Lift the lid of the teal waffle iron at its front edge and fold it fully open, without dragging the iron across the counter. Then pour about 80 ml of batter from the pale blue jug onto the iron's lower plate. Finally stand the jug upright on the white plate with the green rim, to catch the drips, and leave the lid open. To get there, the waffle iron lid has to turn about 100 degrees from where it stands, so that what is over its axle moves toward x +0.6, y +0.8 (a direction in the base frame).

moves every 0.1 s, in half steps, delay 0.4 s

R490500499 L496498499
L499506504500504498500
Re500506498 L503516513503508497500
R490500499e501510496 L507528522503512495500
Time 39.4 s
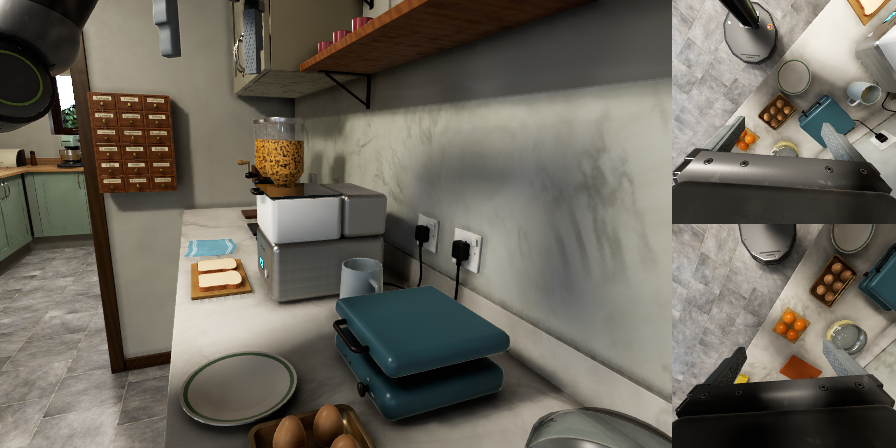C514 R486481279500600500552500586110e417452277 L463478371500600500552500586110e411411422

Re499504498 L511538528506518493500
L513546528507522489500
L514552524507526487500
L515554520507528487500
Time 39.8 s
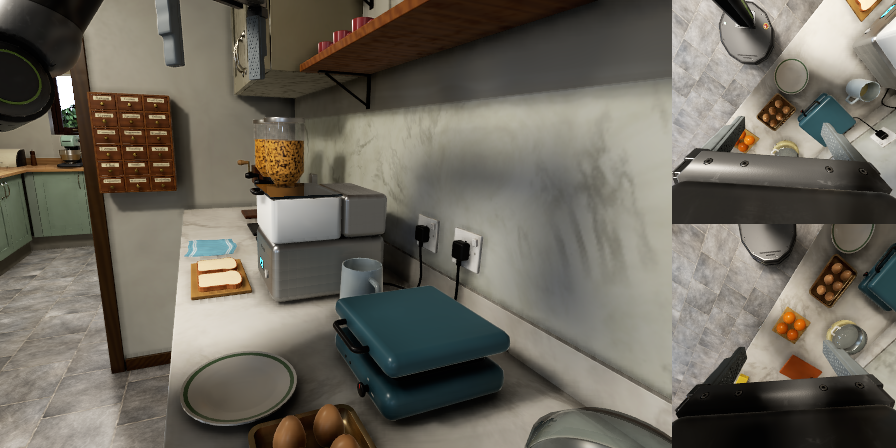C514 R486481279500600500552500586110e417451278 L464481373502600501555498583110e413413424

L516556517507530487500
L518556511506530485500
L519556507504530483500
L522556504504528483500
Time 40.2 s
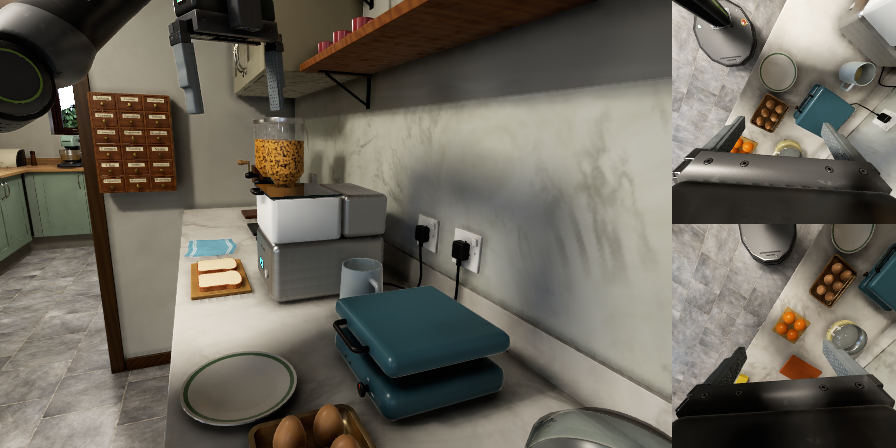C514 R486481280500600500552500586110e417451278 L469492379510599505569490572110e420423434

L524556502504528483460e546608528
Re502508499 L524554496503528480460e545626526
L527554490501524480460e528582513
Re503512497 L527554492502522478500e503516503
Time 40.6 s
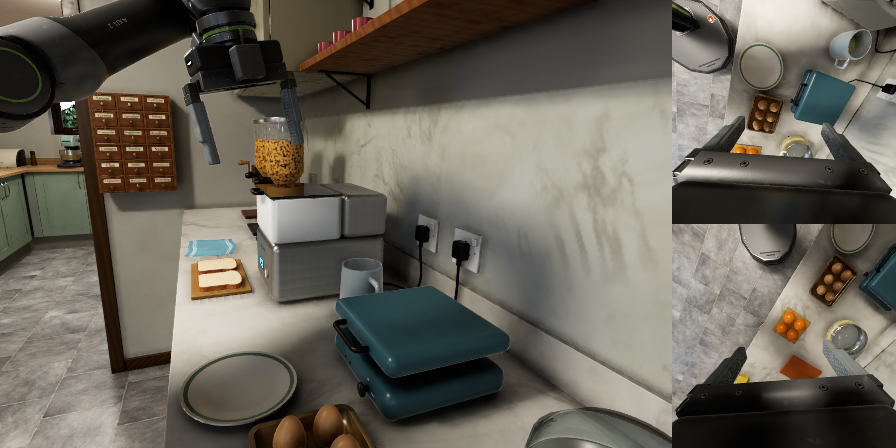C514 R486481279500600500552500586110e416451278 L474505380523597505582478553110e430440443

Re503510497 L523552489500522477500e506548508
L522550485498520477460
L524552486496516476460
L525550490496512474460
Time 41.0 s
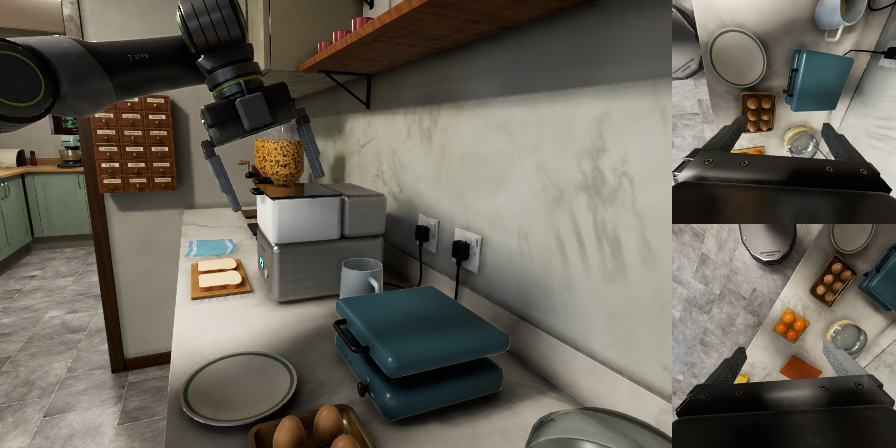C514 R486481280499600500552500586110e416450278 L481518379537593500586465536107e438461448

L521548489495508472460
L517544490495506472460
L514540493497502472472
L511538497497500472500
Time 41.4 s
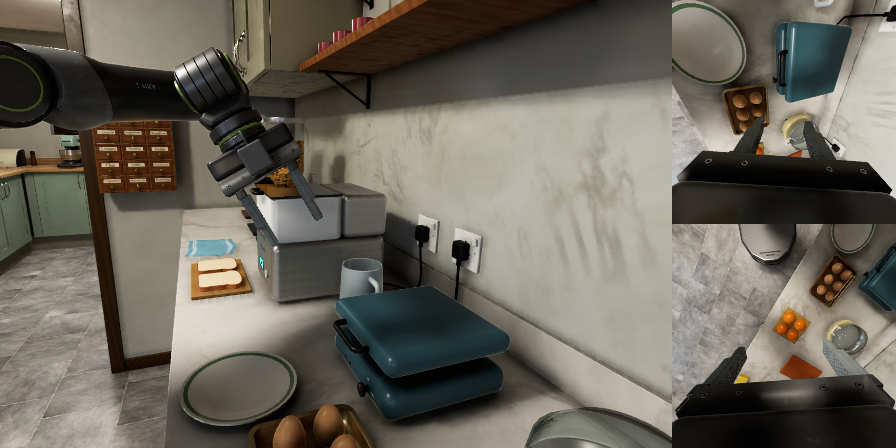C514 R486481279500600500552500586110e417451277 L487530376553585492583450525049e440480451

L508536502497496472500
L506534510501492471500
L503530513503488472500
L498526516505486472500
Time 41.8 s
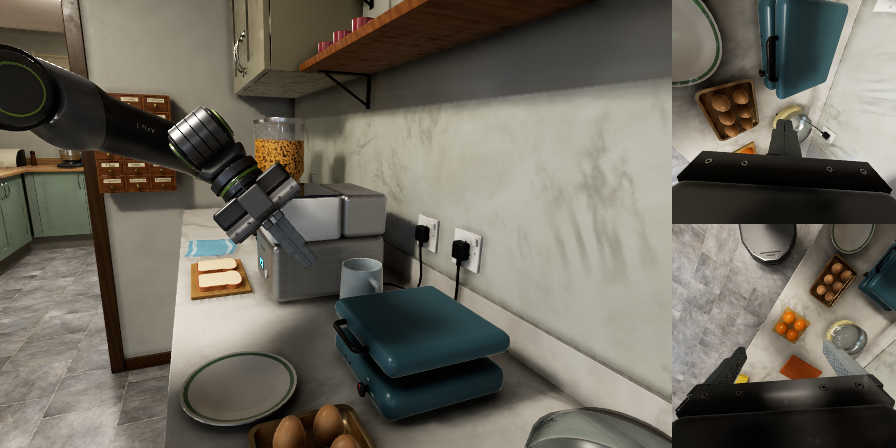C514 R486481279500600500552500586110e416450278 L491541374569572487572435524000e434509450

L494522517506484475500
L489518518510482476500
L485518519512480476500
L483520518518480480500
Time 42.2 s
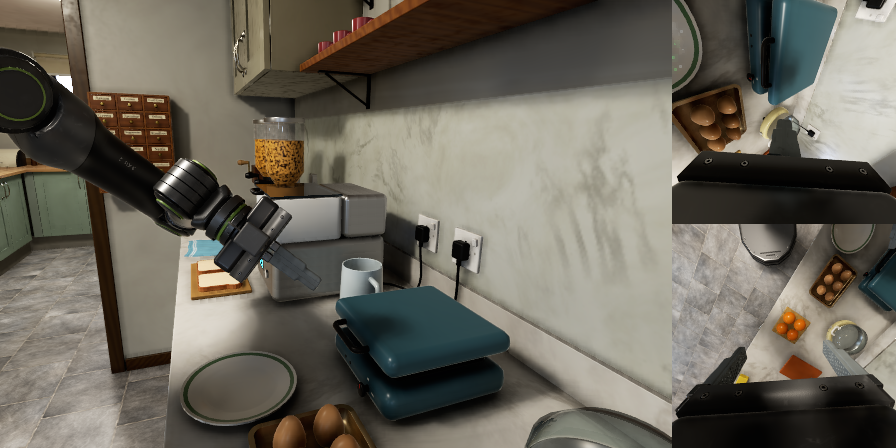C514 R486481279500600500552500586110e416450278 L493548376583556493555422528000e418536444

L479520517521480483500
L476520512522480487500
L475522508523482491500
L480520505522486495500
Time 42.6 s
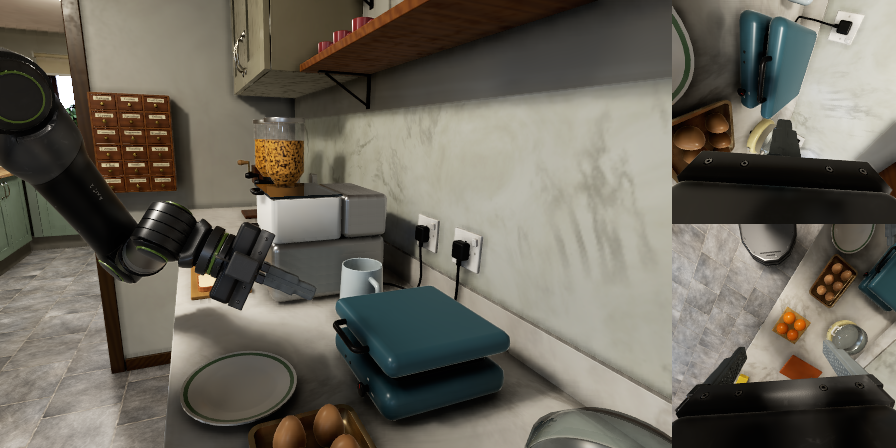C514 R486481279500600500552500586110e416450278 L491554381591541509537411527000e398555430

L483514502517490498500
L488508499510494501500
hold
hold
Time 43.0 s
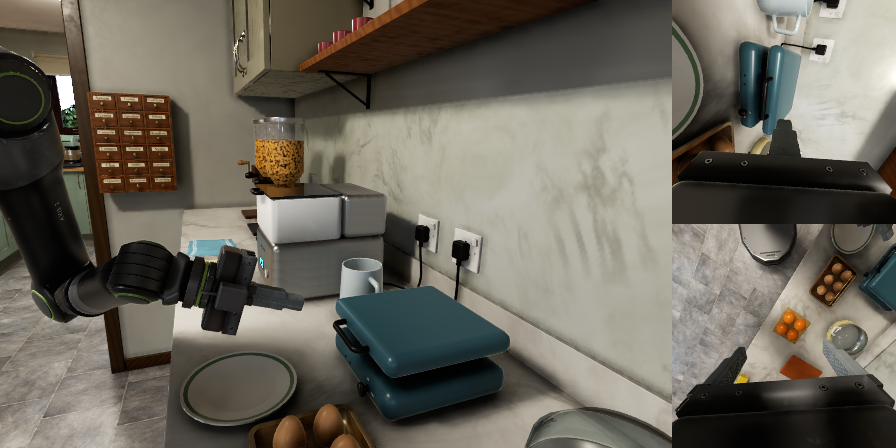C514 R486481279500600500552500586110e416450278 L486559383591530528527405515000e381565410

L498498500500500498500
hold
L498502500
L506514501
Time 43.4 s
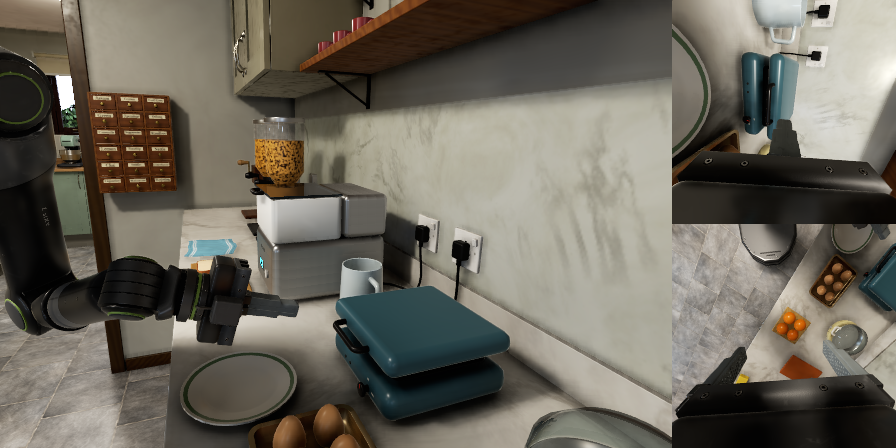C514 R486481279500600500552500586110e416450278 L485560383590528533526404510000e376567403

L515532506
L527552509
L536564511
L536558513
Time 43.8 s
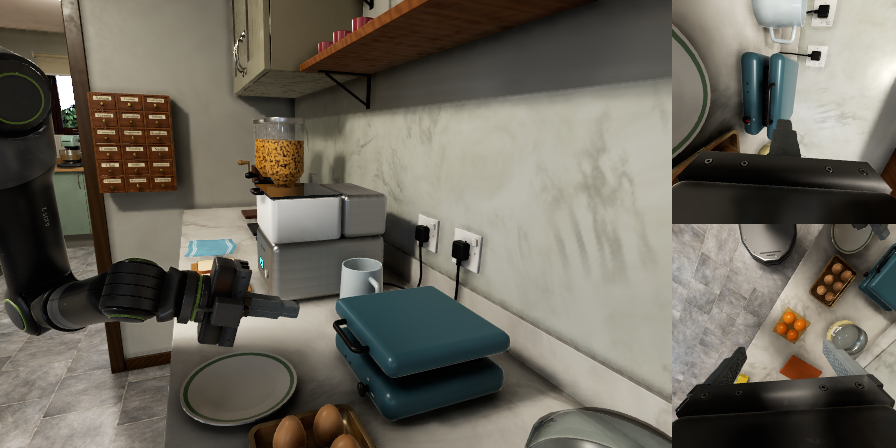C514 R486481279500600500552500586110e416450278 L485561383590527533526404510000e376567402

L532544512
L525528508
L517514506
L507504504
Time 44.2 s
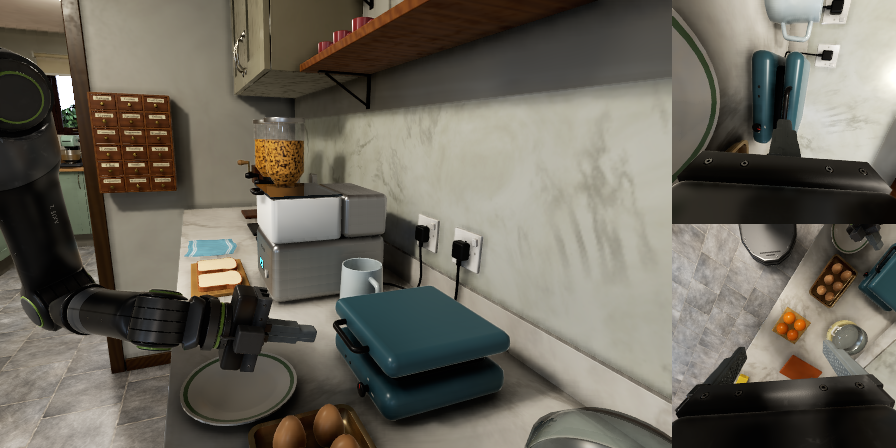C514 R486481279500600500552500586110e416450278 L492574386590527533525404509000e380567406

hold
hold
hold
hold
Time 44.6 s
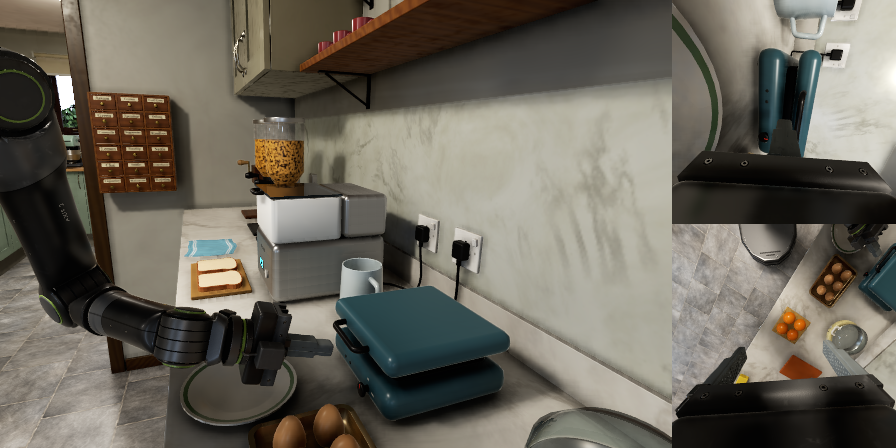C514 R486481279500600500552500586110e416450278 L498579388590527533525404509000e385567408

L496498499
L494496499
hold
L496498499
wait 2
L508504502
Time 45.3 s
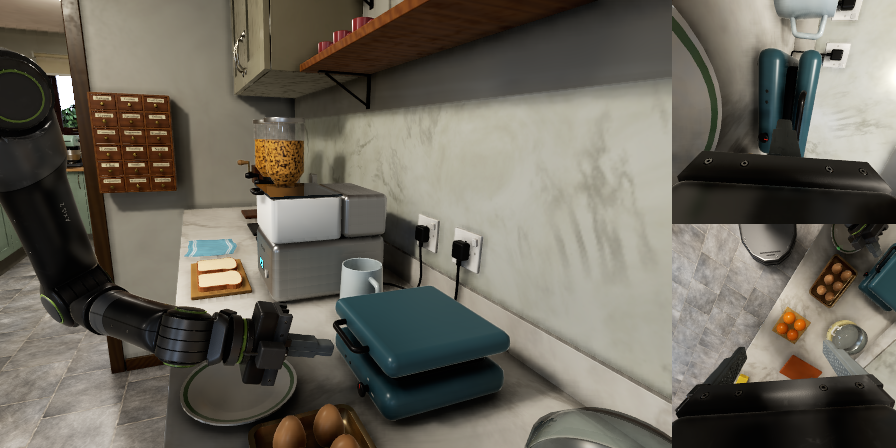C514 R486481279500600500552500586110e416450278 L498579388590527533526404509000e386566408

L519510507
L525510508
L524508510
L522504510
L521500507
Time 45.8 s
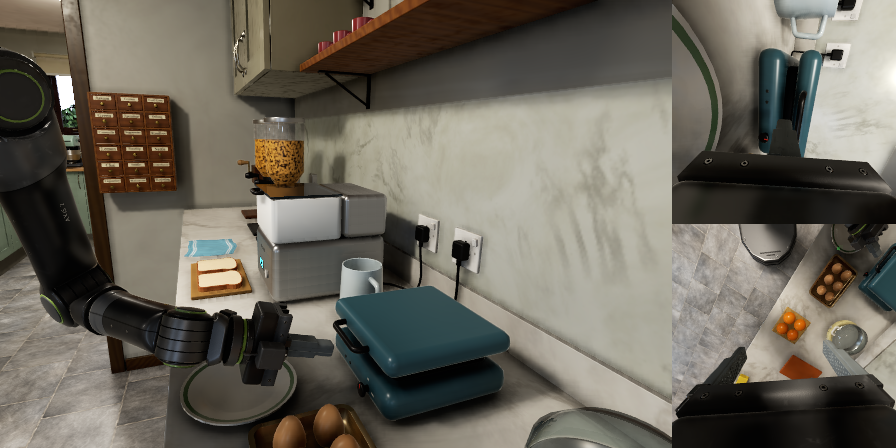C514 R486481279500600500552500586110e416450278 L498579388590527533526404509000e386566408

L517496506
L511496505
L509498504
L508500502500500500520
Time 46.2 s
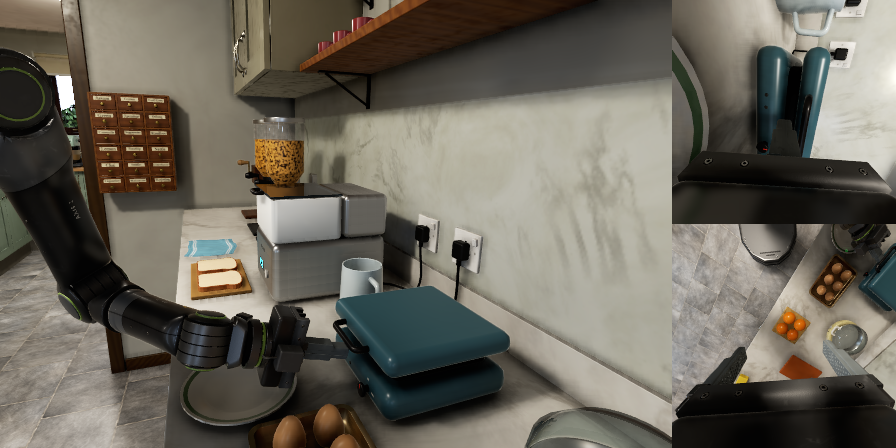C514 R486481279500600500552500586110e416450278 L505582390590527533526404509000e392566411

L504500501
L500498500
hold
hold
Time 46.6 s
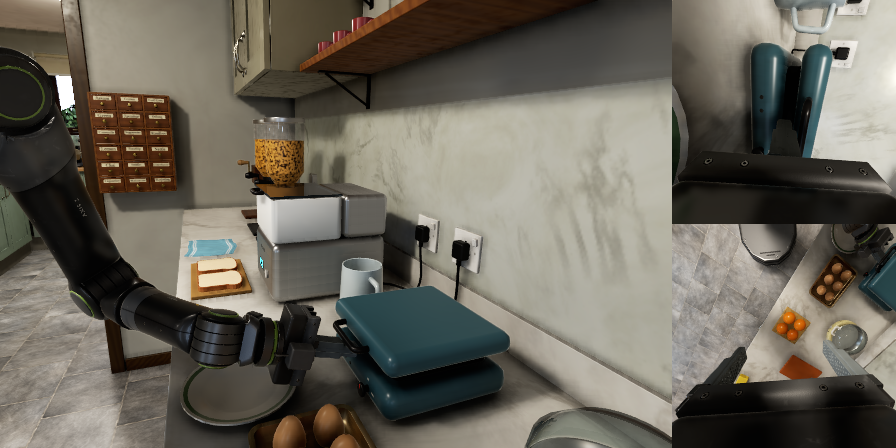C514 R486481279500600500552500586110e416450278 L508582392590527533526404509000e396565412

hold
R494504499
hold
hold
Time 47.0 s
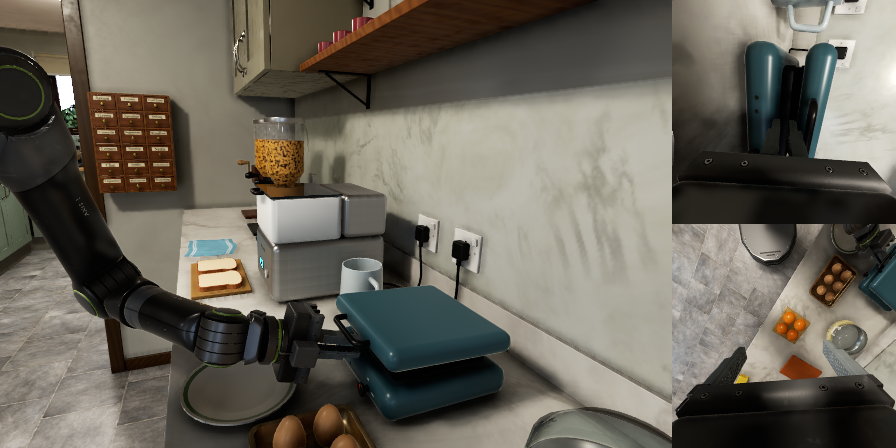C514 R486481279500600500552500586110e416450278 L510580392591525533524403509016e397565412

hold
L494514499
hold
L494512499
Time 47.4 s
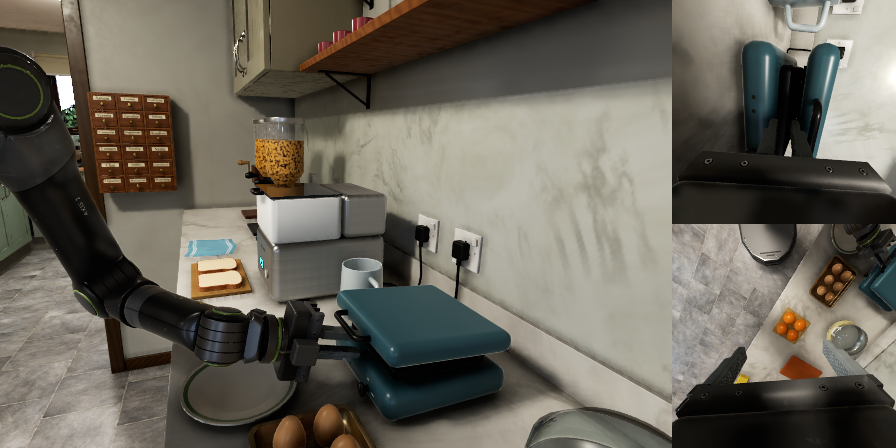C514 R485481280500600500552500586110e416451278 L510580392591525533523403509018e398565412

L494510499
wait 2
L492490498498500508500
L490470498498500510500
L496442499498500508500
R484496498 L504422501497500503500
L514410503499500504500
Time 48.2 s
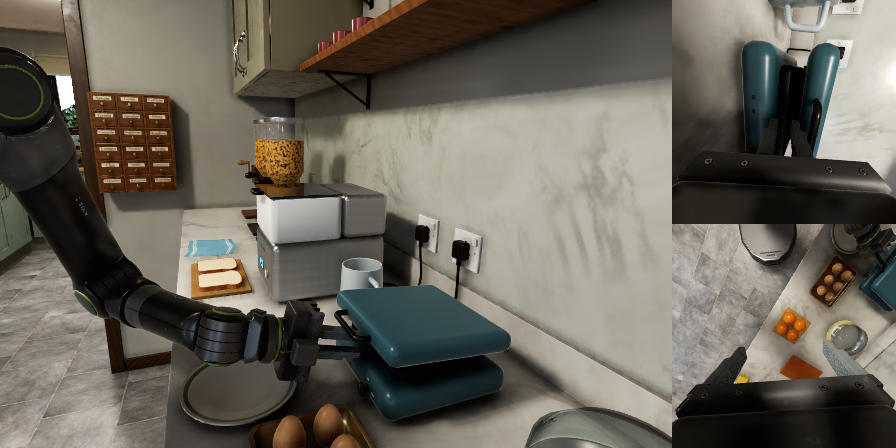C514 R486481279500600500552500586110e417451278 L510580392591526533524403509018e397565412

L525404508499500506500
L536404513499500506500
L544408515499500504500
L553416520499500504500
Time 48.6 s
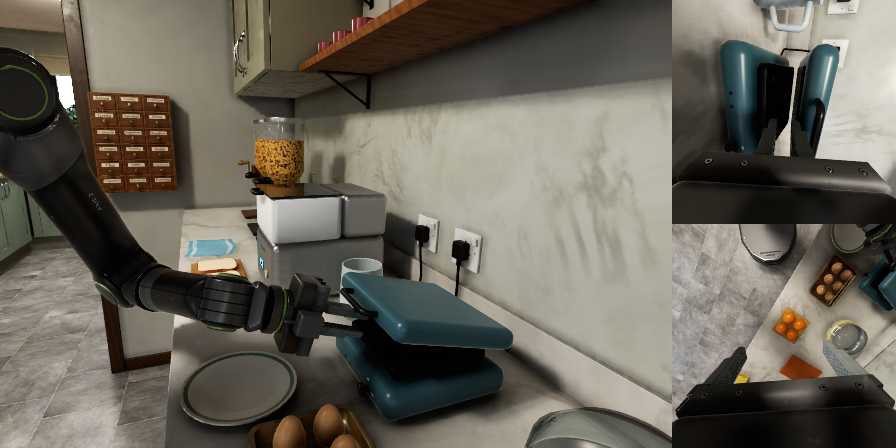C514 R486481279500600500552500586110e416451278 L511569393589532533530405511019e402562418

L559422521497500503500
R488502499 L566430525497500503500
L572438527499500504500
L575448530499500504500
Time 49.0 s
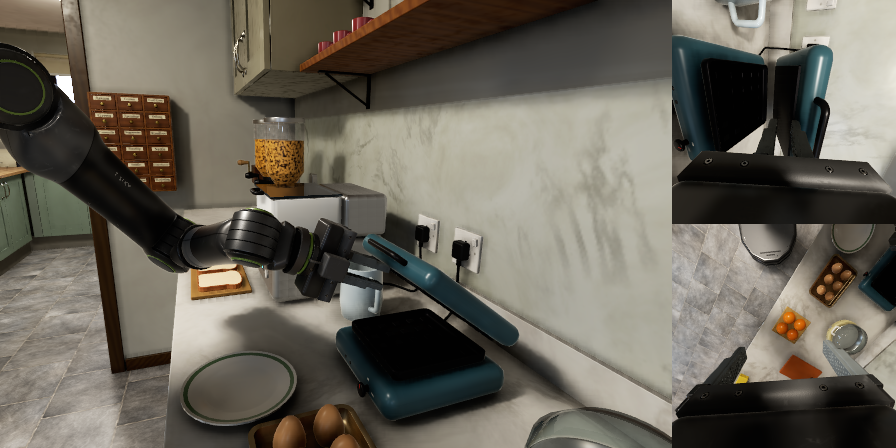C514 R486481279500600500552500586110e417451278 L520550396587538533536408513020e421549428

L579458531499500504500
L581468531499500504500
L581476531497500503500
L573486529497500503500
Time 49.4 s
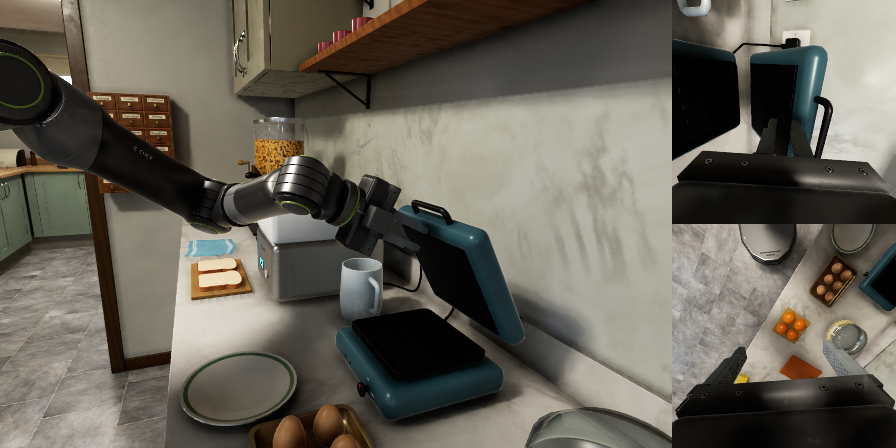C514 R486481279500600500552500586110e417451278 L536536402584543532540410515020e438532435

L562494524499500504500
L547498518
L533500515500500502500
L522500510
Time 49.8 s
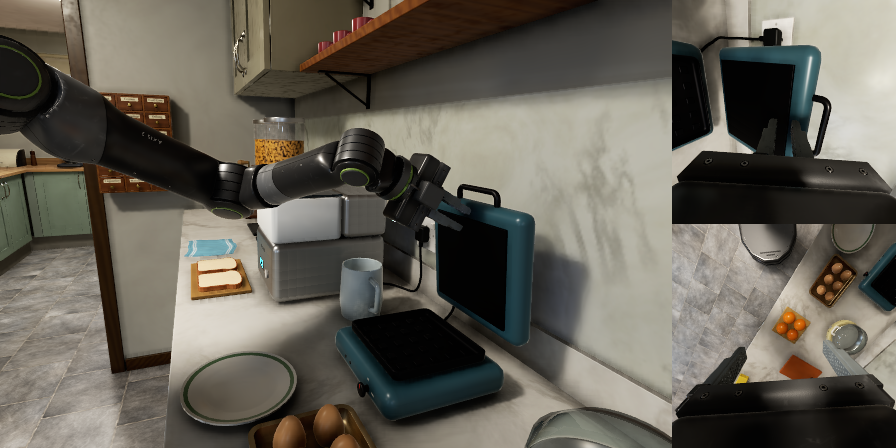C514 R486481279500600500552500586110e417451278 L552531408583547531544412517020e448523431

L513498505
L503498503
hold
hold
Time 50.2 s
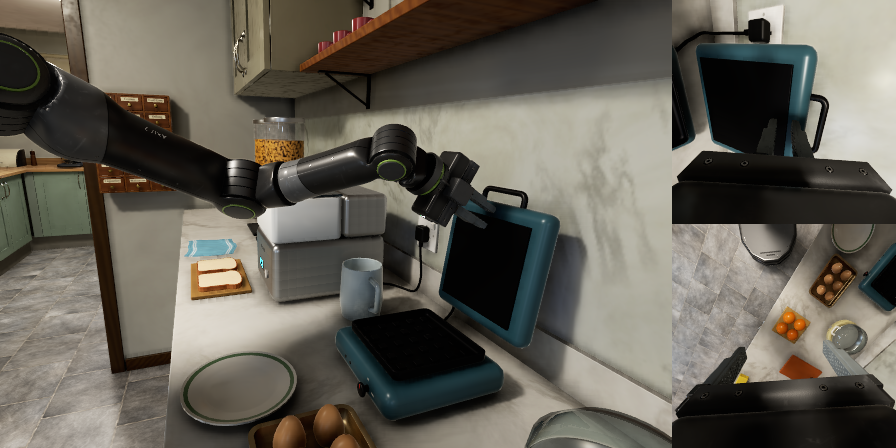C514 R486481279500600500552500586110e417451278 L565531413581550530547414518020e454521425

L477496492
L454496486501500502500
L438500484506502510500
L427504485512506518540
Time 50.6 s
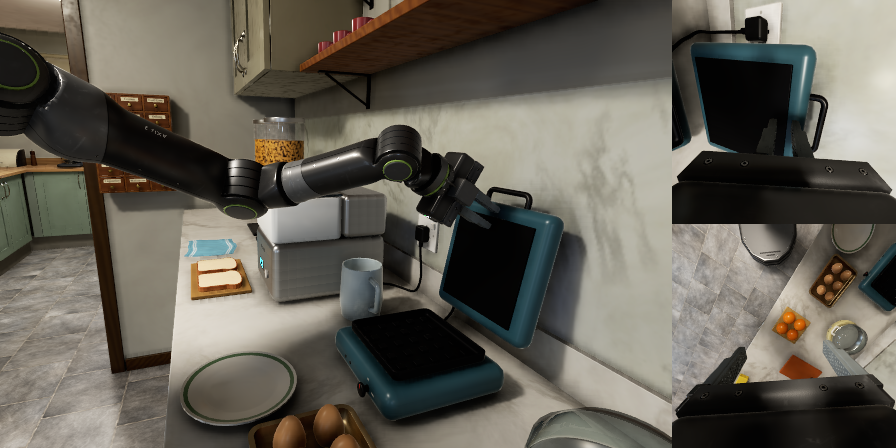C514 R486481279500600500552500586110e417452277 L567531413581550530547413517020e456521424

L423508495517508523540
L422512505520510528540
L425516520519510532540
L428518533519510532540
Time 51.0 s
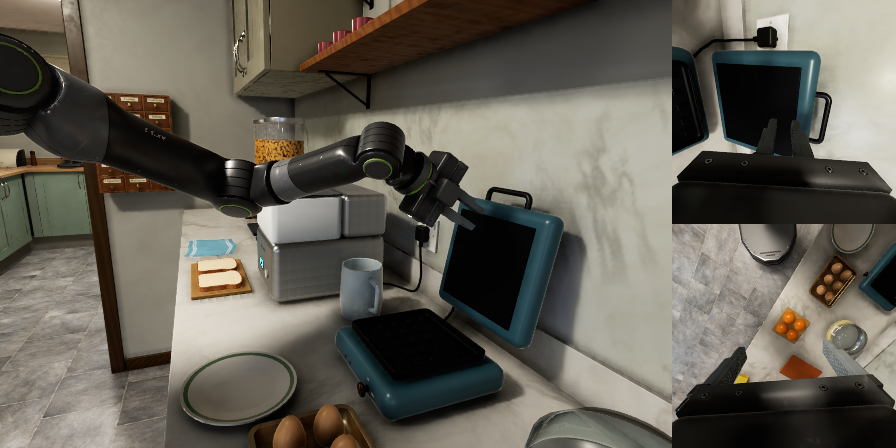C514 R486481280499600500552500586110e417452277 L557531410579553531551415514020e452521428

L435520543521510530540
L441522551521510530540
L447522554521508532540
L450522557521508530531
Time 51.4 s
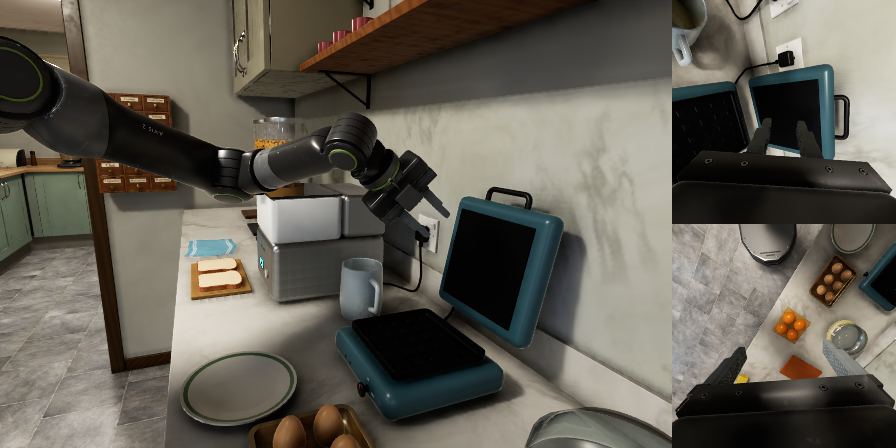C514 R486481279500600500552500586110e417452277 L543534412571562533566425500036e447517437

L452522560519510530500
L453522562519510530500
L455522561519510530500
L455524561519510530500
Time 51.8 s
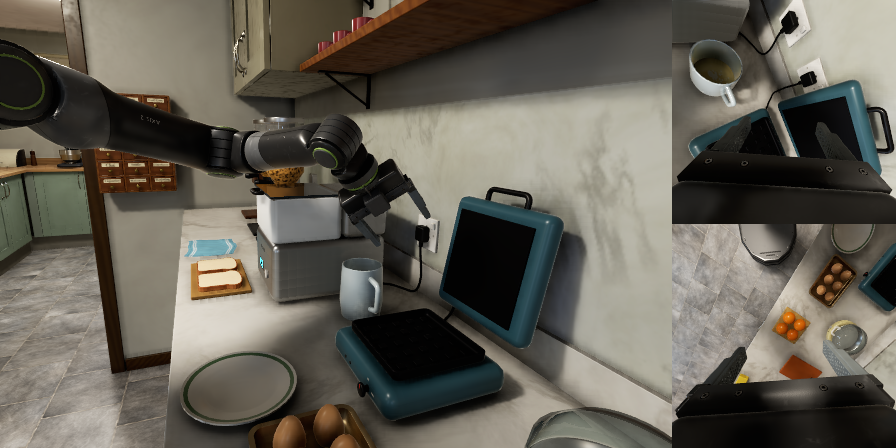C514 R486481280500600500552500586110e417452277 L529540424556573540583447482101e441506447

L458530559521508530500
L463534557520508528500
L471538548516508525500
L480540538515506520500
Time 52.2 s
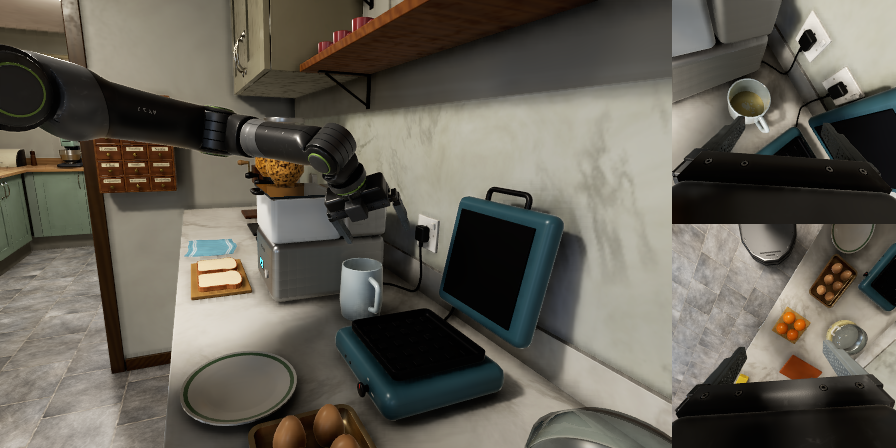C514 R486481279500600500552500586110e417452277 L520546438542577548590470468110e436496452

L487538526509504513500
L497530514505502505500
L499516506
L496502501500500500500
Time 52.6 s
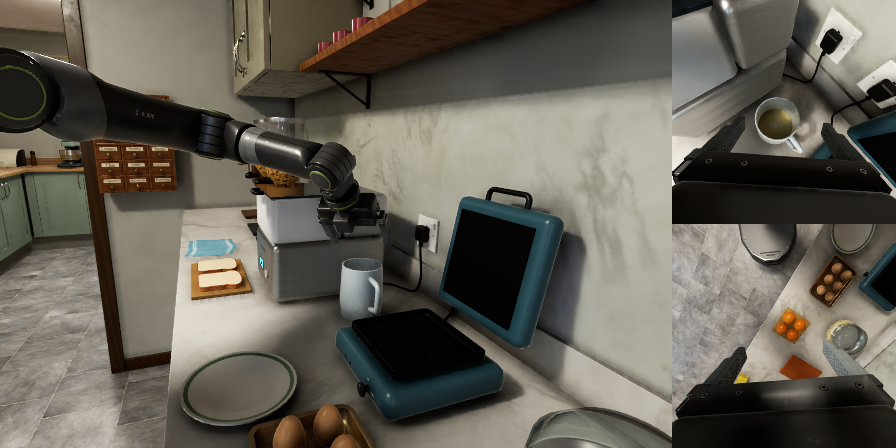C514 R486481279500600500552500586110e417452277 L513554450529577556591494460110e433497454

hold
hold
hold
hold
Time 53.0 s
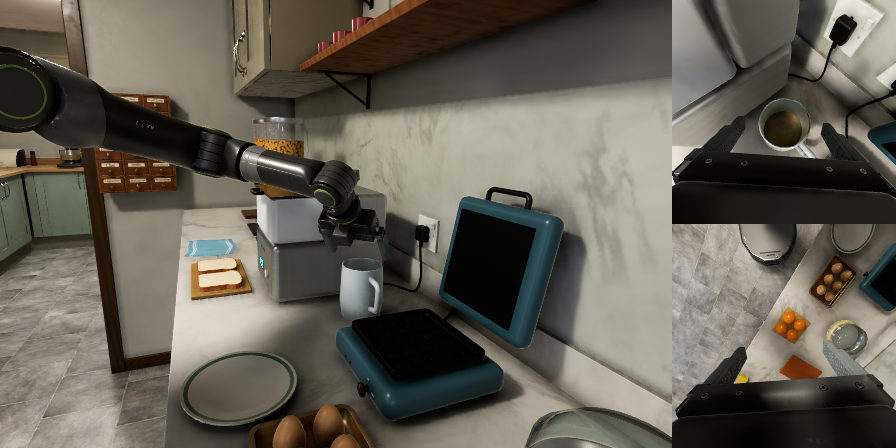C514 R486481279500600500552500586110e417452277 L513561453527577558591500458110e432506452

hold
L496496501
hold
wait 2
L500514506
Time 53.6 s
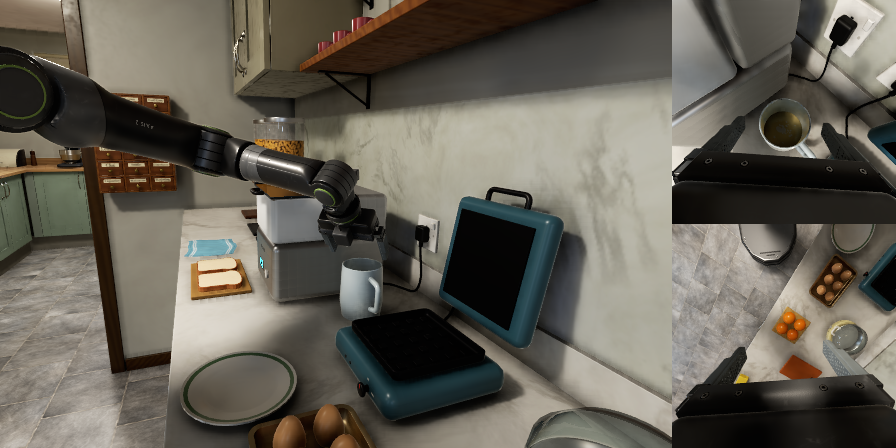C514 R486481279500600500552500586110e417452277 L513560453527577558591500458110e432506452

L503532513
L506548518
L507556520
L504550516
L502538509500500498460
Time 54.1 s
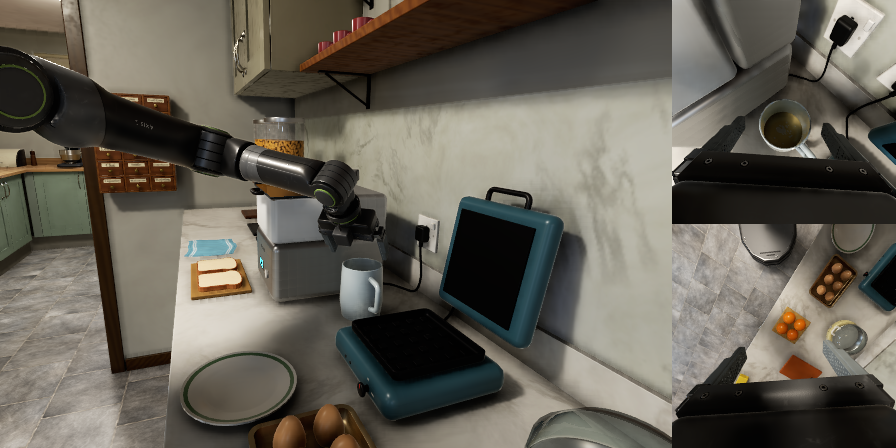C514 R486481279500600500552500586110e417452277 L513562454527577558591500458110e432507452

L499526504500500498460
L498516501500500500460
L498506501500500500460
L496502501500500500460
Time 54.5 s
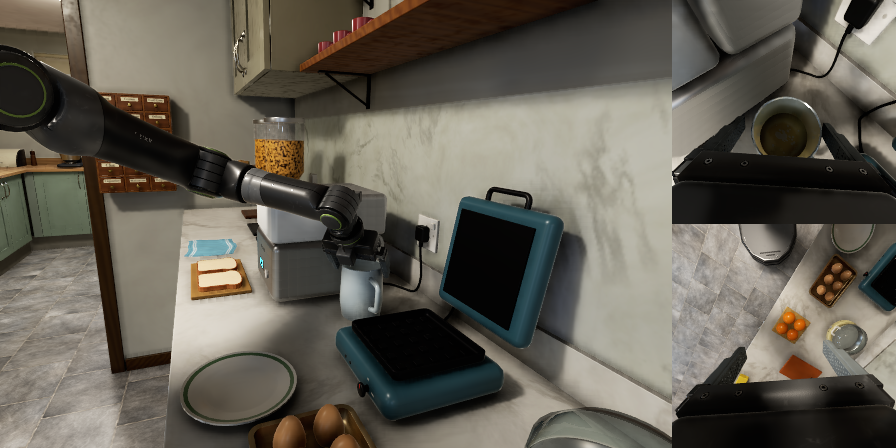C514 R486481280500600500552500586110e417452277 L515573458526577558591500459110e431518448

L496502501500500500490
L496502501500500500490
L496502501500500500490
hold
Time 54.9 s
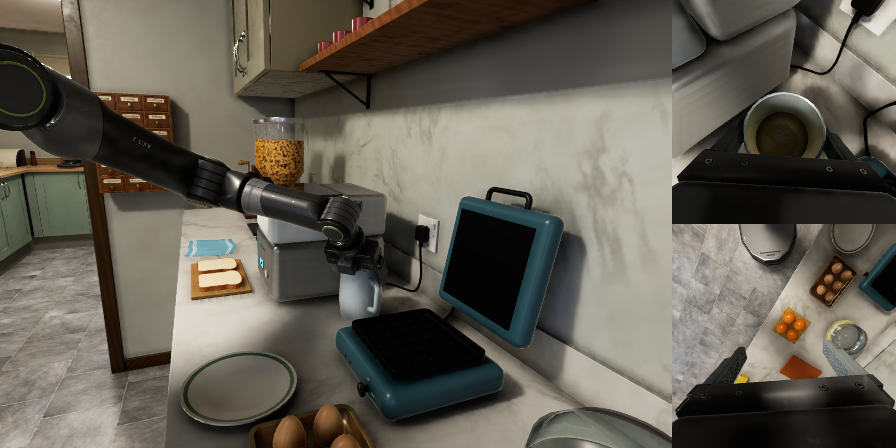C514 R486481279500600500552500586110e417452277 L516578458527577558591500458095e431521447

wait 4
L496486501
L496468501
L499442498499500498500
L496420491495502497500
L499410479485506492500
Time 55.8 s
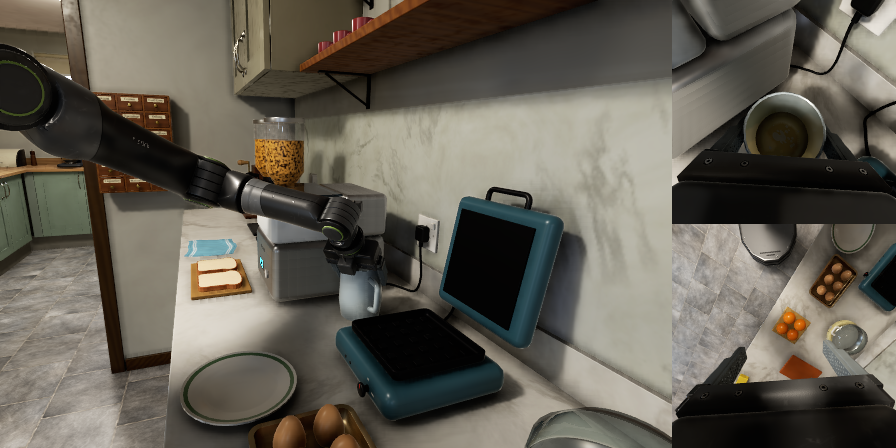C514 R486481279500600500552500586110e417452277 L516578458527577558591500458095e431521446

L507410467476508488500
L513422448472510489500
L520440431472510489500
L523458419470510486500
